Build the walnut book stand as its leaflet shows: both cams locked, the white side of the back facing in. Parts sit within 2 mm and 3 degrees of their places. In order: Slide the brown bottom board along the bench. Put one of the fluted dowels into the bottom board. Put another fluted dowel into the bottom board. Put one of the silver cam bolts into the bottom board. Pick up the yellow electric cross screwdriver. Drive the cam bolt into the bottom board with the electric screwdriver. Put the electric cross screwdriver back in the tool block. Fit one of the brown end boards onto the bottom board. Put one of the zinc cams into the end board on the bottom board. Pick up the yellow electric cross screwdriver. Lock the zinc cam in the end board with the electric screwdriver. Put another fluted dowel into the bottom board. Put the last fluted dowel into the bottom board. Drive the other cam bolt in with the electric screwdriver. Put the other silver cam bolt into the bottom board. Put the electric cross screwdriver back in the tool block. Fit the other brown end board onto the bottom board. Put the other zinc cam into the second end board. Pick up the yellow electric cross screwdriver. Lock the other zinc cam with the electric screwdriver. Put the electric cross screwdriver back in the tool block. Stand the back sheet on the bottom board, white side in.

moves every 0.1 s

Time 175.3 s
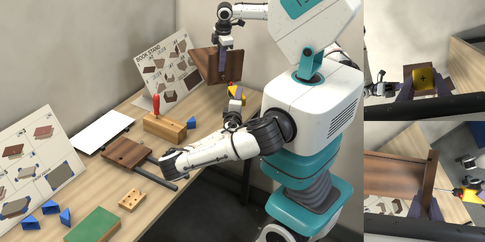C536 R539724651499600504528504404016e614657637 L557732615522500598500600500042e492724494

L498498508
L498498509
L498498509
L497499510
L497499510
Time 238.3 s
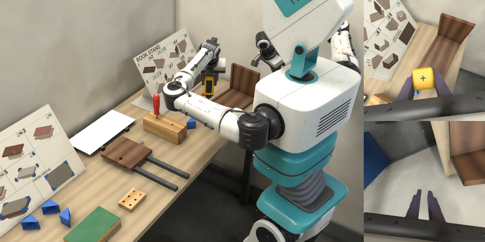C536 R614751673545587522456500590019e655676644 L527737643504586550600499494042e493689542

hold
hold
hold
hold
L500502500
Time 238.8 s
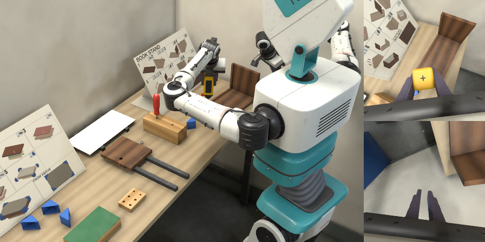C536 R613751673545587522456500590019e655676644 L526737643503587550600500494042e493688542

hold
hold
hold
hold
L500503500
L500503501
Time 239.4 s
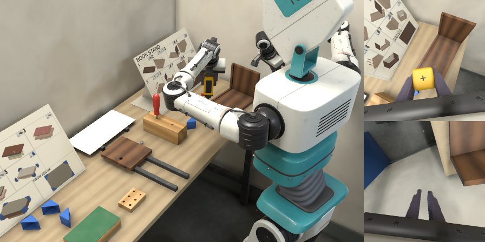C536 R614751673545587522456500590019e655676644 L526737643503587550600500494042e493688542

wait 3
L500504500
hold
hold
L500504501
hold
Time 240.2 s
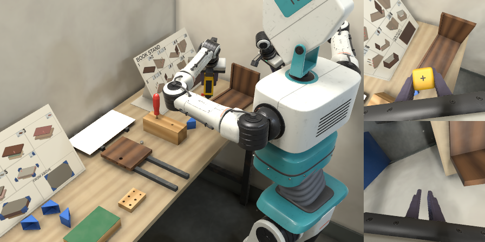C536 R614751673545587522456500590019e655676644 L526737643503587550600500494042e493688542

hold
hold
hold
hold
L500504500
